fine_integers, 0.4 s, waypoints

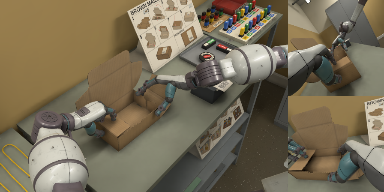R 714 -50 65, 16 66 -73, 98 -21 2, 106, tips 27 11 154, 30 136 150, 4 139 149. L 762 146 76, -3 -48 -87, 4 87 -49, 27, tips 21 -25 153, 22 -91 155, 8 -54 93. Base. Camera 141 670 952, 48 -56 -68, -76 -65 0
71357,-4958,6520,-19939,-16203,-8064,10607,2686,1130,15403,2973,13621,15016,373,13933,14948,76224,14578,7631,-704,-30243,7830,2730,2144,-2477,15318,2180,-9090,15459,849,-5406,9277,0,0,0

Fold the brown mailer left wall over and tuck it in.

71365,-4907,5936,-19830,-16016,-7862,10216,2687,1144,15478,2144,14192,14680,887,12799,15235,76258,13888,5897,-747,-30926,4880,2694,2166,-2547,15318,2180,-9155,15388,840,-5409,9200,-11,-2,-1
